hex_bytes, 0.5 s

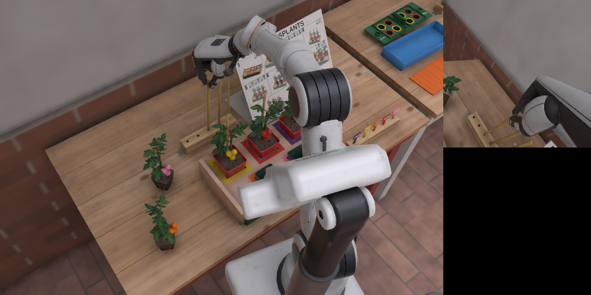R -38 1048 1000, -6 100 5, -83 -8 56, 0, tips 21 55 176, 23 78 178, 9 63 90, -14 59 81, -31 59 73. Base. Camera 2119, 0 82 58, 100 0 0

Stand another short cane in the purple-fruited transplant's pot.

9347852947FE7F1857FFF8008008008008008008008008008058147EF800800800800800800
